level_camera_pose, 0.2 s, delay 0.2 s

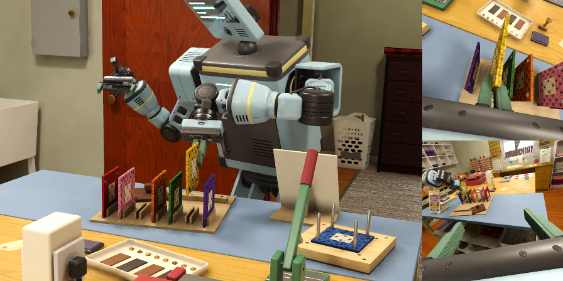R -353 288 2268, 3 16 -99, -100 -1 -3, 110. L -30 389 1598, -13 72 -68, -98 2 21, 6. Base. Camera 548, 0 20 98, 100 -2 0
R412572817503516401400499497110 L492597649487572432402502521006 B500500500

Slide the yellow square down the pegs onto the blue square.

L496578640477577441403488522000
